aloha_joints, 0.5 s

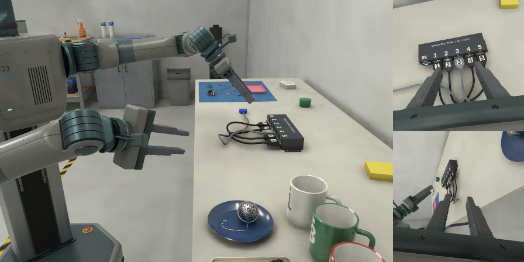R joints 70 12 -53 69 -73 62 40, 725 141 165, -1 93 -38, 1 -38 -93, 34. L joints 96 77 -85 115 -124 91 78, 605 580 164, 48 44 -76, 67 -74 0, 70. Torso joints 626. Camera 1267 -337 484, -66 65 -37, 71 71 -2
[1.667, 1.340, -1.476, 2.015, -2.171, 1.595, 1.357, 0.55, 1.218, 0.213, -0.926, 1.209, -1.272, 1.086, 0.697, 0.26, 0.626]

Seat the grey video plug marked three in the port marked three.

done
